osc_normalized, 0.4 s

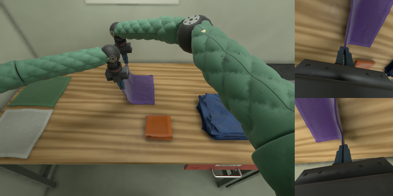R 973 146 928, 0 -13 -99, 0 99 -13, 3. L 727 146 929, 1 -13 -99, 0 -99 13, 4. Base. Head 0 48. Camera 145 8 1497, 66 -1 -75, 0 -100 1

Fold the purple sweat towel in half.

[-0.006, -0.275, -0.002, 0.335, -0.002, 0.000, 1.00, -0.012, -0.290, -0.001, 0.325, 0.006, 0.000, 0.89, 0.000, 0.000, 0.002, 0.000, 0.000]
